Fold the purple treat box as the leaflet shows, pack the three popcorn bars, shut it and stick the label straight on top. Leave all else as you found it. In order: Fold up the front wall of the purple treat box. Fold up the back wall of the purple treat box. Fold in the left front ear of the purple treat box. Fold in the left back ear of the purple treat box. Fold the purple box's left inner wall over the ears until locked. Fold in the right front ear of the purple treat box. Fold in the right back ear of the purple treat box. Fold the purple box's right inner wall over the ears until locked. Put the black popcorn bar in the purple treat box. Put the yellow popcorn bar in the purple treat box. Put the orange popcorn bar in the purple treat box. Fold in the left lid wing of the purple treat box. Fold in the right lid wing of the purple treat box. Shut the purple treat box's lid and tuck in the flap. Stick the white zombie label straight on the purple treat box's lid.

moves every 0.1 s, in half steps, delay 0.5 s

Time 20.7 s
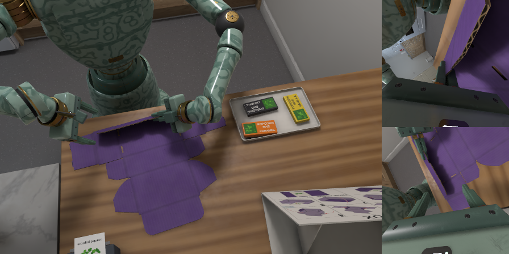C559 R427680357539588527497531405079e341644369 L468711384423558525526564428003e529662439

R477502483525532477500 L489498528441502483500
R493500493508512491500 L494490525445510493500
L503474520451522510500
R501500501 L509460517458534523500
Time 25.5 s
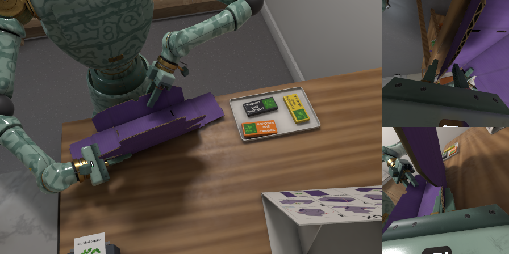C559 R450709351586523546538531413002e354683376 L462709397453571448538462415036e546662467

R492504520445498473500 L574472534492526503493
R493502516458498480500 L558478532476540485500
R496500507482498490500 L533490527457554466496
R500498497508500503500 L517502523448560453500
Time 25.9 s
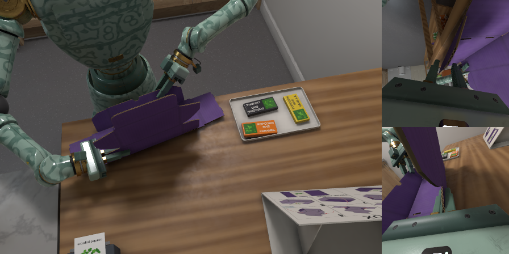C559 R448708354589525539540501408002e347685379 L472705404441561447537462415030e551658486

R504498490534500514500 L511506520445560451494
R508494486545498520500 L509506520445558451500
R507494484547498521500 L510506518448556453500
R506494489534500517500 L507504513460542466500
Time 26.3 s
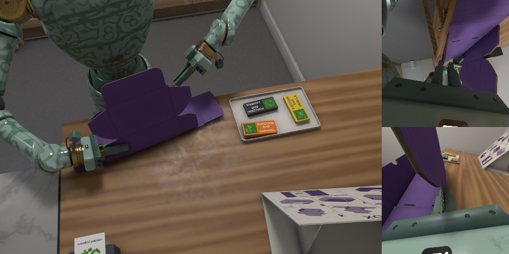C559 R447709357592523531538461416002e340690384 L487699411431556453522455414012e552653502

R503498494517502508500 L503502506479522482500
L500500503493508493500
R500498500501500499500
hold
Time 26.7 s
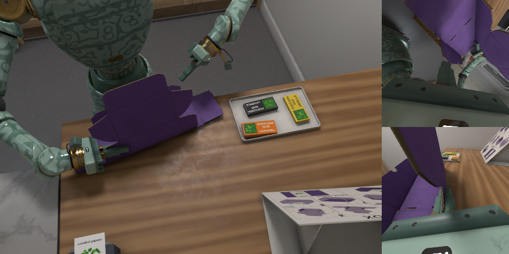C559 R448709356590524536540482410002e343688381 L490700415434563460466427441000e552652504

hold
L496504499
R501500501497500500500 L479530490499498501500
R501500501499500501500 L460554480499494504500
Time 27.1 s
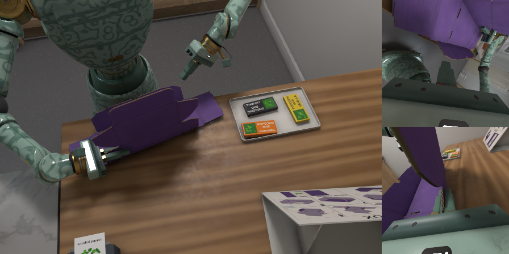C559 R448708354589525539541500409002e347686379 L491701417437567461443426465000e552652505

R500500500499500501500 L459558473499492504500
L472548472497494503500
L498518467
R501498504 L521490465
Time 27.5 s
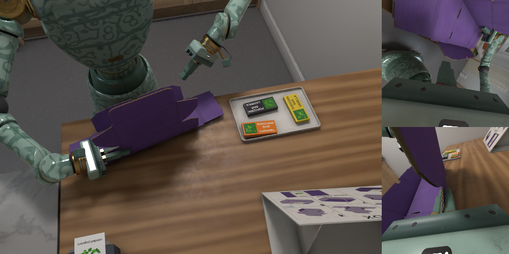C559 R448708354589524540541501409002e347686379 L491701417437567461443426465000e552652505

L518482453
L503480446e498498453
L483480449500506500500e496500442
L467484456500514500500e493504436
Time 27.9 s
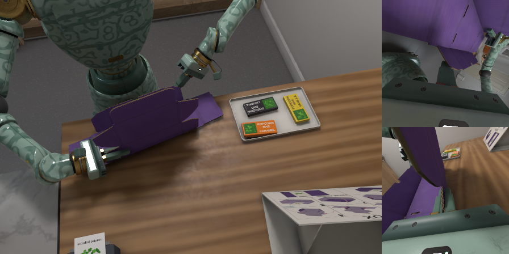C559 R448708354588525540541500409002e347685379 L484712412437565458446424463000e552659496

L457492466499522501500
L460496477499520501500
L516502482499490499500
L581506484500458497500
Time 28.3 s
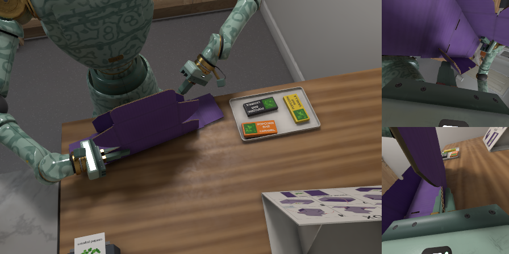C559 R448709353588525539541500409002e347685379 L486710402437565457447424464000e552659489

L612508481501446499500
L613506469501446499500
L597504442503454497500
L576502423501466499500
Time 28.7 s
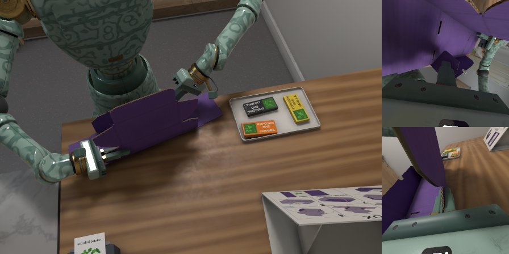C559 R448709354588525540541500409002e347685379 L478708394431564466443423471000e549661476

L531508424500494500500
L489514441496520501500
L465512482496526501500
L456506519496520501500e499502496
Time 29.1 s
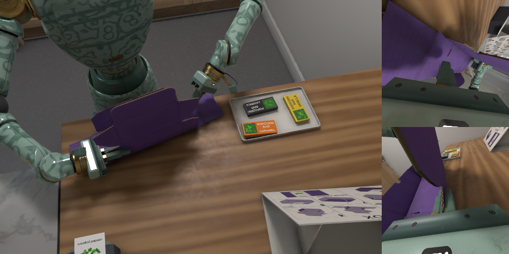C559 R449708354588525540541500409002e347685379 L496709390445565448453424455000e551659486

L458500537497516500500
L455500540500516500500
L453502533504516496500
L452500523506512494500
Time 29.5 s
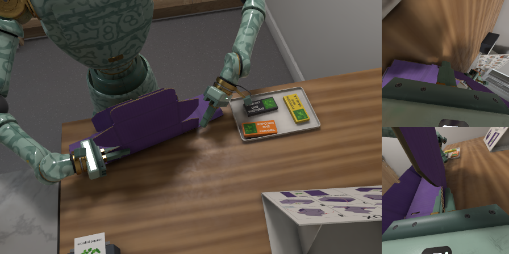C559 R449708354588525540541500409002e347685379 L507712374451565442458424449000e549662476

L468500513504508496500
hold
L497498503
L499498501
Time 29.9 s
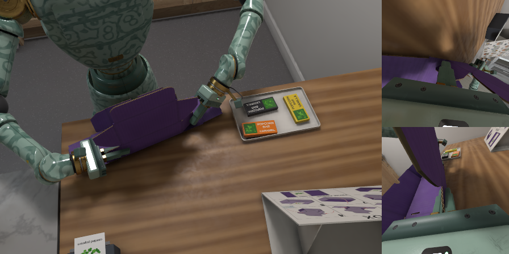C559 R448708354588525541542500409002e347685379 L498713380444564448453423457000e549662476

hold
L494498500501498499500
L477498497506490494500
L459496490511478489500
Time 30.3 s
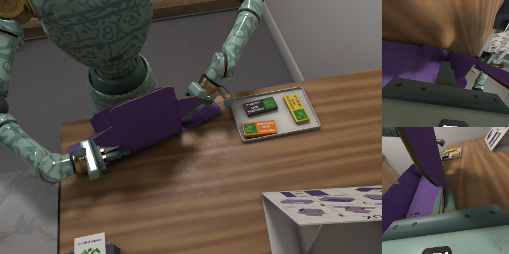C559 R448708354588525541542500409002e347685379 L492713383443567454447426458000e549661475

L455494480514462486500
L463490480516454487500
L490480516508462491500
L521472552503476497500
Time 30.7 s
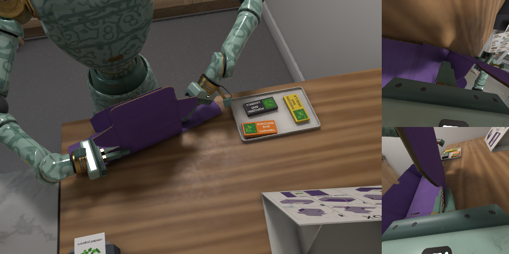C559 R448708354588525541542500409002e347685379 L491713383443568454447427457000e549661474

L555466561496486501500
R501496501501500501500 L579462551493490504500
R501486496516500504500 L592464541492490506500
R501476490530500510500 L598468535489492506500
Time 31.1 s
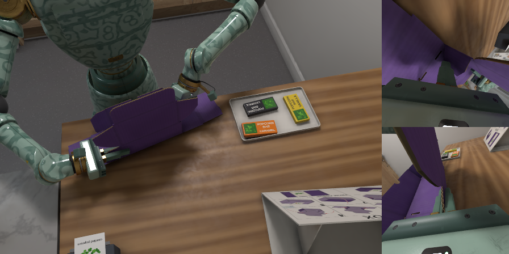C559 R448708354588525540541500409002e347685379 L483712379462577449454436438000e546657465

R503468489537498511500 L601486532489494506500
R504468487538498510500 L602508528492492506500
R504468487538498510500 L600534524493492504500
R504468487535498510500 L586552518494494503500
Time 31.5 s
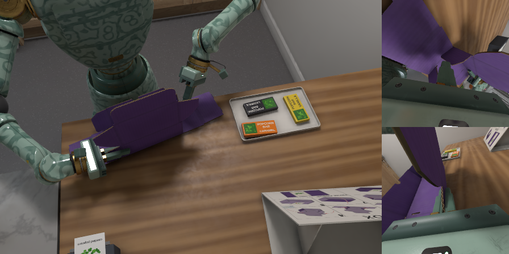C559 R449708354588525540541501409002e347685379 L493705390469576443463435433000e551653480

R503480494521500504500 L544558504
R499492499507500501500 L497556489499500499500
R497498500 L459534482499504499500e503514463
R500502500 L445512482500506500500e503506463
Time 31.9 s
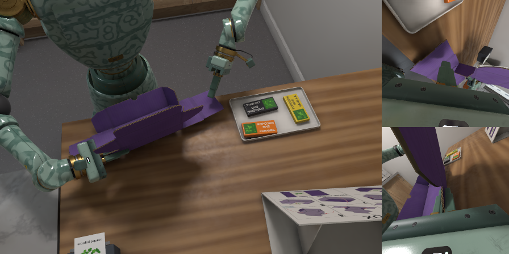C559 R449702351586520547540531414002e352682376 L518703398470570435471428436000e552651501

R501520501499500501500 L463500489
R503538503497500506500 L486498497
R504546504496500507500
R503544503496500507500 L499498501
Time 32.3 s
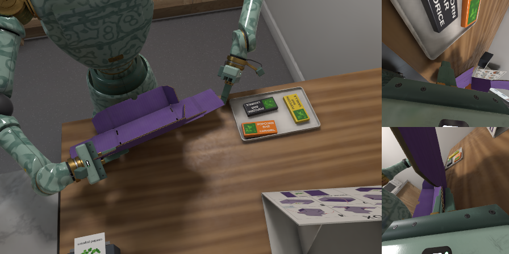C559 R450698349585517550539544419002e355680374 L524715398470568433472427438000e552653504

R501530501497500506500
R500512500
R500502500
R500500500499502501500
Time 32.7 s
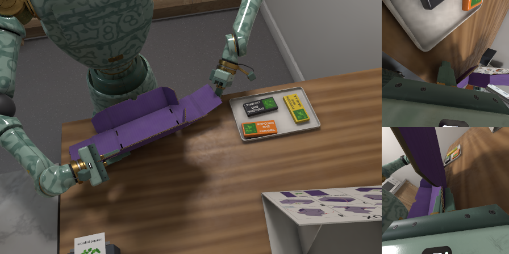C559 R450704350584519550538544419002e357680374 L518716396469568434471427438000e552654499

hold
hold
L477482503503510497500
L455466503507520496500
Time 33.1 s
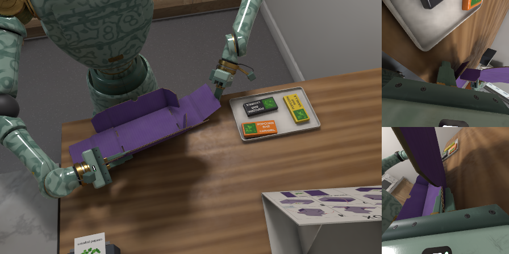C559 R450709350583522550538544419002e359682375 L517716396469568434471427438000e552654499

L450456499510526493500
R500500500 L456452499513532496510
L463458506513534513508
L465464513514534534511
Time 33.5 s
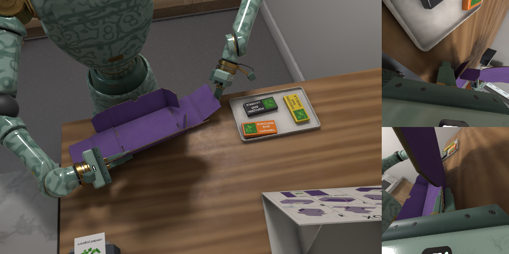C559 R450709350584523550537544418002e358682375 L517715396468569435470427438000e552654499

L463466517513528547500
R499500501496500501500 L460468520511518554538
R497498506483500494500 L455478526513500555500
R494498511469502489500 L449488531516484555540
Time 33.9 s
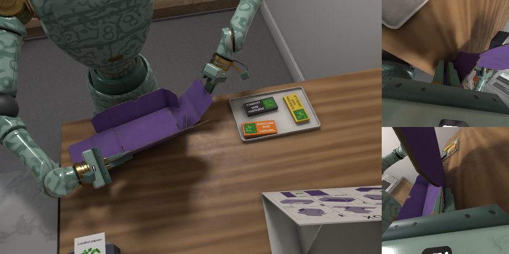C559 R450709350584522550537544418002e358682375 L507706396457574448456433441007e553652493

R493496513465502485500 L442494533514482551500
R493496513463502483500 L438494528509488548523
R494498511463502483500 L434494516503494542500
R494498511465502485500e468506510 L431492502502496535503e493534487
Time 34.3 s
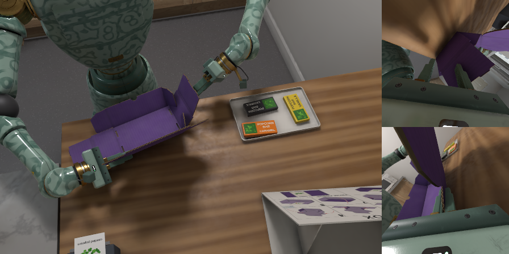C559 R450709350584523550538542417002e358682375 L499700400426557464472425440055e552654490

R496498507479500490500 L428492487499498530500
L435492475494500523495
L467494462493500513500e484548468
R503500500499502501500 L501496453493500501492e486536469
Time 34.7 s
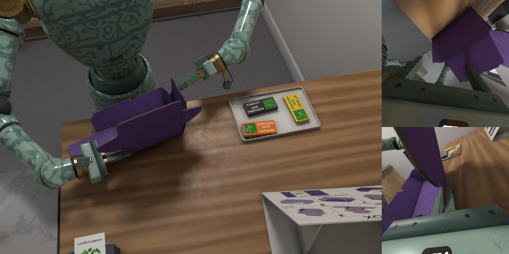C559 R449709353587525543541514410002e351684377 L486699406414530459507427432107e551660495

L518498450493500496500
R501498504 L515498450494500494491
L490506459506500497500
L462514468520498497491
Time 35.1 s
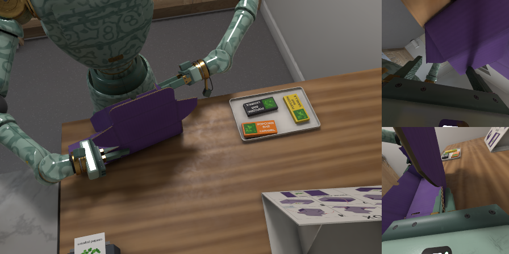C559 R448708354588525541542501409002e347685379 L472697402410511457522428434105e549669490

L449518472525496497500
L449518475530494496493
L465528482538492487500
L482536487547488479496
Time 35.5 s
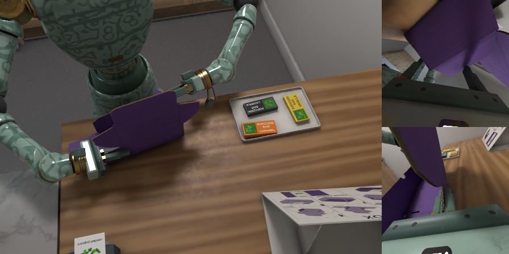C559 R448709353589526538540500408002e346685379 L475697391410511457521425437091e547674483

L497540492556484472500e504392439
L508542494564478467500e493366428
L513538499564472464500e471354418
L516536501562468463500e449348418
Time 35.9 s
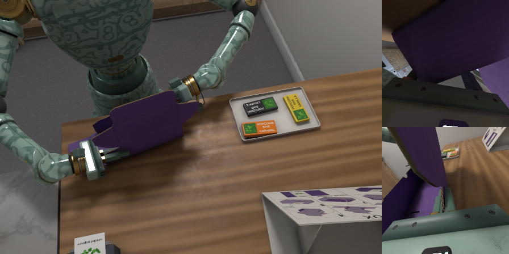C559 R448709353589526538540500408002e346685379 L466700386411519458522437425077e545673473

L520534503558466462500
L523528506551470457500
L527518510539482452500
L531506511531494449503e405416454
